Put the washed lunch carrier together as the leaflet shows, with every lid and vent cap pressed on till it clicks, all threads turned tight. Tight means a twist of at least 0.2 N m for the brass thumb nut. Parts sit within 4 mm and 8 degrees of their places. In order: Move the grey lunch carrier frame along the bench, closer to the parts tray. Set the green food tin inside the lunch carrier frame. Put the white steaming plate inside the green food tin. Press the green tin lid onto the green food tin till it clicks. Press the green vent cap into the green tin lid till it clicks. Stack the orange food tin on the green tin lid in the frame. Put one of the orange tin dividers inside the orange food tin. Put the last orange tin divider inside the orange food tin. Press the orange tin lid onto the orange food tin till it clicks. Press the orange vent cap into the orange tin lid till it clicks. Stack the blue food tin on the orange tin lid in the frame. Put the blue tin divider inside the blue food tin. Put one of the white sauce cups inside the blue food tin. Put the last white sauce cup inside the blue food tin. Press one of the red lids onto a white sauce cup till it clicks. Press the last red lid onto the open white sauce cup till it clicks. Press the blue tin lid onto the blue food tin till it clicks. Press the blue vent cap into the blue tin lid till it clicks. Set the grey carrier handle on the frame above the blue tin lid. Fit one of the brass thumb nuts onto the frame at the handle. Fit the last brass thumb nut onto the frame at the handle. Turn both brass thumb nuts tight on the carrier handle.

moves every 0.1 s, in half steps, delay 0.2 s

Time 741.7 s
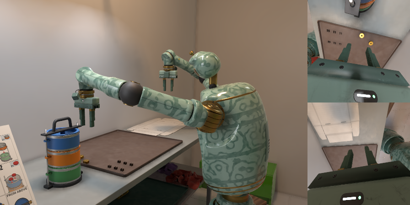C508 R526537677500600500593500464036e589516690 L427567543501600500414501551045e481523495

L493594508
L498590502
L500584500
L500562500
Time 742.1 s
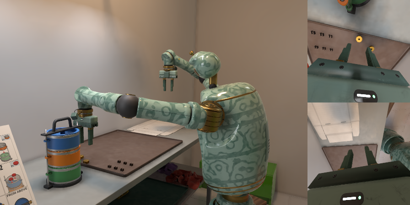C508 R526537677500600500593500464036e589516690 L424589546500600500414500551045e478535497

L502540500
L502518500
hold
hold
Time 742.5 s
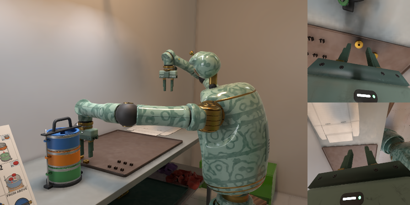C508 R526537677500600500593500464036e589516690 L424602546500600500414500551045e477543496

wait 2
L500514498
L500530498
L500536500
L500530500
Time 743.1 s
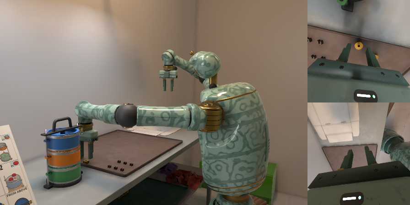C508 R526537677500600500593500464036e589516690 L424604545500600500414500551045e477544496

L502516500
hold
hold
L502498500500500500460
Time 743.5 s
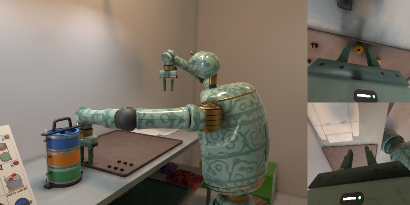C508 R526537677500600500593500464036e589516690 L424609546500600500414500551045e477547496

L502500500500500500460
L500500498500500500460
L500498498500500500490
L500498500500500500490
L502498500500500500490
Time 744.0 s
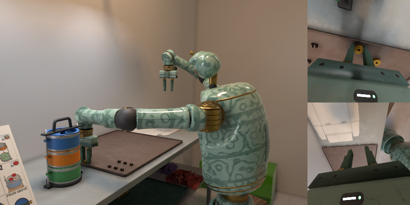C508 R526537677500600500593500464036e589516690 L424609545500600500414500551025e477547496

hold
hold
hold
L500500500
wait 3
L500482500
L500462500
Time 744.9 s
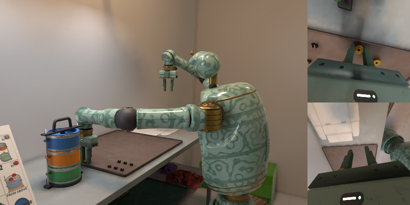C508 R526537677500600500593500464036e589516690 L424609545500600500414500551025e477547496

L502432500
L502410500
L502396500
L502392500
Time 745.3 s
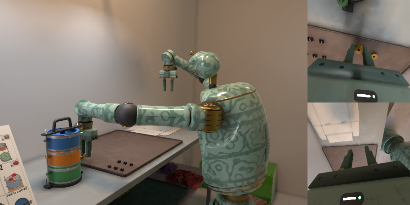C508 R526537677500600500593500464036e589516690 L424598545500600500414500551025e477543496

L500390500
L500390500
L502390500
L502392498
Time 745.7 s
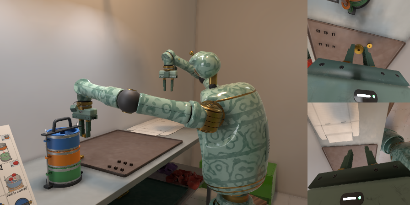C508 R526537677500600500593500464036e589516690 L424575546500600500414500551025e478530498

L500392492
L503396483500496500500
L507418464500478500500
L506444443498460500500
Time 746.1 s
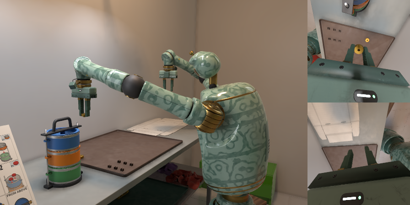C508 R526537677500600500593500464036e589516690 L424551544500600500414500551025e482517505

L506470425500446500500
L510486414500438500500
L513496407500434500500
L512498405500436500500
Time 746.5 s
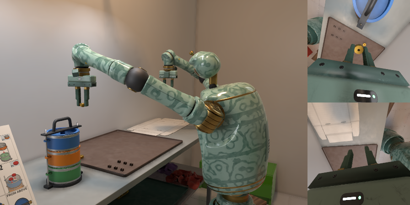C508 R526537677500600500593500464036e589516690 L425540531500600500402500520025e485510502

L512500412500440500500
L510500420498444500500
L508500443498460500500
L505498466500478500500
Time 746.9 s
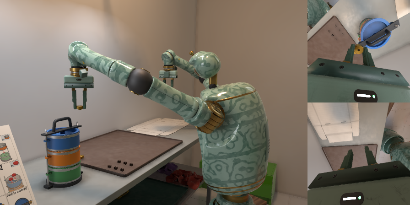C508 R526537677500600500593500464036e589516690 L427540511500600500404500472025e489511484

L503498485500490498500
hold
hold
hold
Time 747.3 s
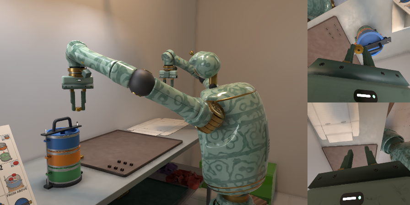C508 R526537677500600500593500464036e589516690 L428540504500600500409500457025e490512478

B503504500
B507511500
L497502497 B511519501
B515525502
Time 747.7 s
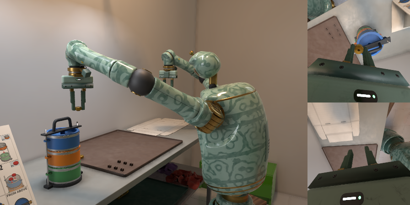C508 R525537676500600500593500464036e588516690 L428540504500600500409500458025e490512478

B518528501
B519529501
B519530501
B517527501
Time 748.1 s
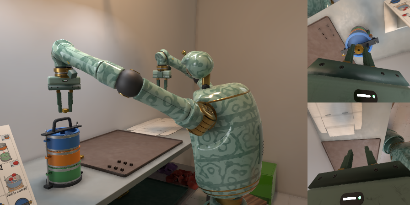C508 R514537667500600500594500465036e578516683 L417540495500600500410500457025e481512470

B514523501
B510516501
B505509501
hold
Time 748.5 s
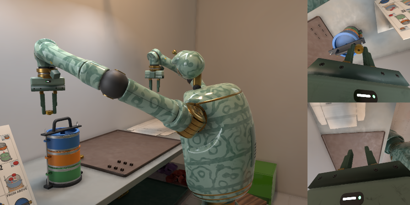C508 R502537659500600500594500465036e566516674 L406540486501600500410501457025e470512462

hold
hold
hold
hold
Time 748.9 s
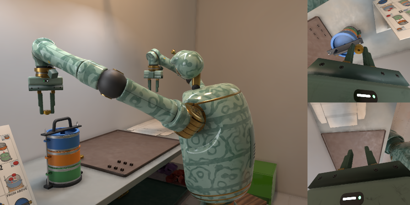C508 R502537658500600500594500465036e564515672 L406540485500600500410500457025e468512460

hold
hold
hold
hold
L493504504502502502500
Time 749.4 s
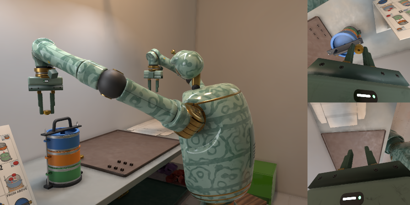C508 R501537658500600500594500465036e564516672 L405540485500600500410500457025e468512460

L487510509502504502500
L489518506
L496518503
L502510500
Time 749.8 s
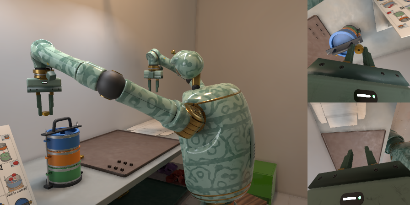C508 R501537658500600500594500465036e564516672 L403542486500600501409500459025e467512461

hold
hold
hold
hold
hold
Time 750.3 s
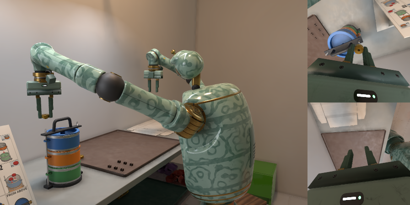C508 R501537658500600500594500465036e564516672 L403544487500600501409500459025e466514460

hold
L500502500
L500506500
L502510498
L502510498
L502510500
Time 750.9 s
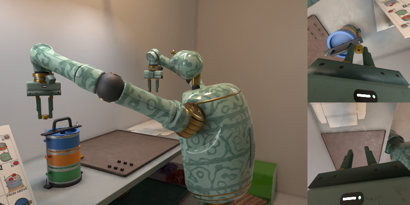C508 R501537658500600500594500465036e564516672 L403545487500600501409500458025e466514460

L500510502
L500510500
L502510500
L502508500
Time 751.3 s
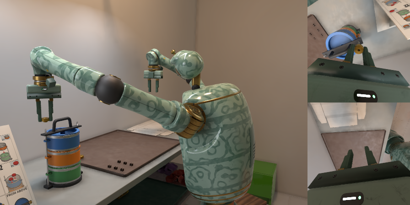C508 R501537658500600500594500465036e564516672 L403547487500600501409500458025e466516458

L502508498
L502510500
L500510500
L500510500
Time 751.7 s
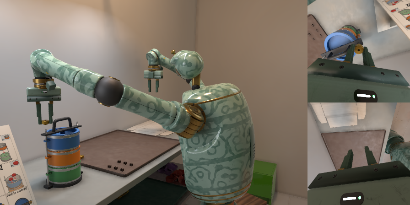C508 R501537658500600500594500465036e564516672 L403550486500600501409500458025e466517457

L502510500
L502510500
L502510500
L502510500
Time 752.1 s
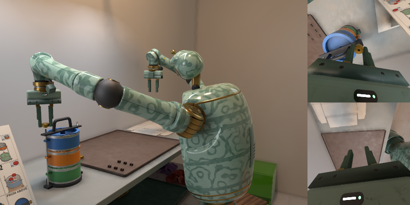C508 R501537658500600500594500465036e564516672 L403552486500600501409500458025e466519456

L502508500
L500510500
L500510500
L502510500
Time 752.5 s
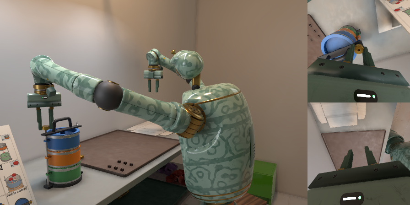C508 R501537658500600500594500465036e564516672 L403555486500600501409500458025e466520455

L502508500
L502504500
hold
L500498500
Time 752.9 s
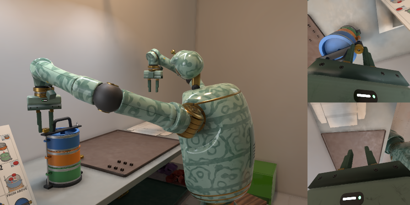C508 R501537658500600500594500465036e564516672 L403557486500600501409500458025e466522454

hold
hold
L502498500
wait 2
L502498500500508500500
L502498500500542500500
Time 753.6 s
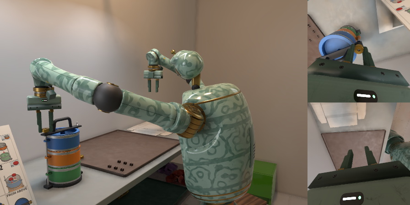C508 R501537658500600500594500465036e564516672 L403557486500600501409500459025e466522454

L502498500500580500500
L502498500500598500500
L502498498500600500500
L502498498500600500500
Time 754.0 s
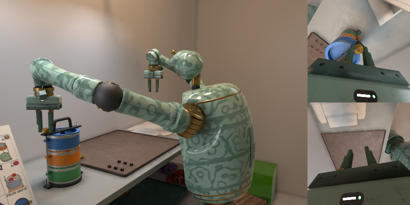C508 R501537658500600500594500465036e564516672 L403557486500600501400500499025e466521454

L502498498500600500500
L500498500500600500500
L500498500500600500500
L502498500500600502500
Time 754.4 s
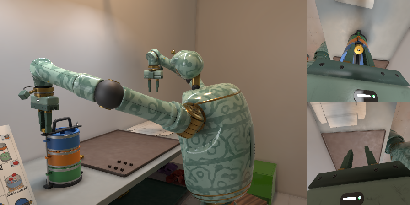C508 R501537658500600500594500465036e564516672 L403557486500600501427499568025e466519455

L502498498500594502512
L500498500500558500500
hold
L502500500500502500500
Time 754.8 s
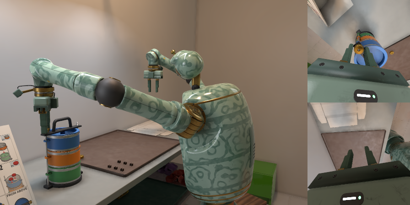C508 R501537658500600500594500465036e564516672 L403557486500600501489499599037e467518455

hold
hold
hold
L502476500
L502450500
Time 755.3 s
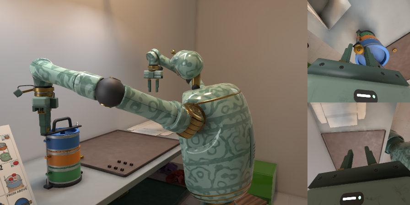C508 R501537658500600500594500465036e564516672 L403557486500600501492499600037e467518455

L505422503
L511408506500498500500
L529416514498484500500
L548438523498466500500
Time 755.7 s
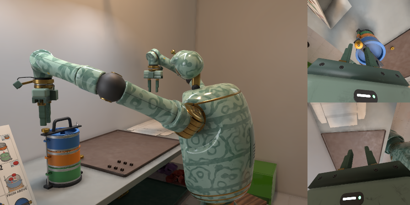C508 R501537658500600500594500465036e564516672 L403547487500600501492499600037e468513459

L562462532500450500500
L571482538500440500500
L578494541500438500500
L585498544500438500500
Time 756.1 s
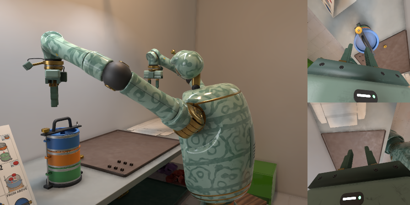C508 R501537658500600500594500465036e564516672 L413533492499600501469499595037e472505459

L587498545502436500500
L587500545502436498500
L580502543502442498500
L569500537502448498500
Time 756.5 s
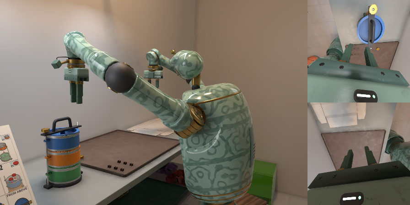C508 R501537658500600500594500465036e564516672 L430532501498600500429499570037e476506451

L550500526502462498500
L529500514500480498500
L513500505500492498500
L505500503
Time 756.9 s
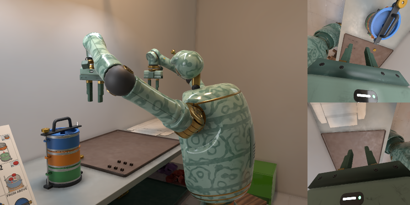C508 R501537658500600500594500465036e564516672 L445532509499600500408499539037e475508450

hold
hold
hold
B501506500
